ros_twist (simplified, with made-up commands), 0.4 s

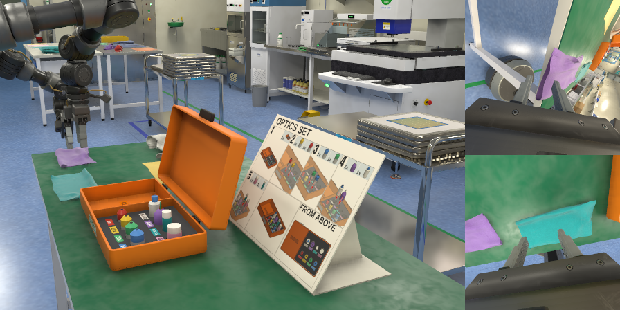R 392 -198 131, 0 0 -100, -38 -93 0, 60. L 565 204 11, -29 -71 -64, -24 -59 77, 40. Base. Camera -403 -1617 543, 69 67 -28, 69 -72 0

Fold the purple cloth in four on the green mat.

right_twist: {linear: {x: 0.000, y: 0.000, z: 0.000}, angular: {x: 0.00, y: 0.00, z: 0.00}}
right_gripper: {position: 0.060}
left_twist: {linear: {x: -0.019, y: -0.045, z: -0.003}, angular: {x: 0.00, y: 0.00, z: 0.00}}
left_gripper: {position: 0.040}
cmd_vel: {linear: {x: 0.000, y: 0.000}, angular: {z: 0.000}}
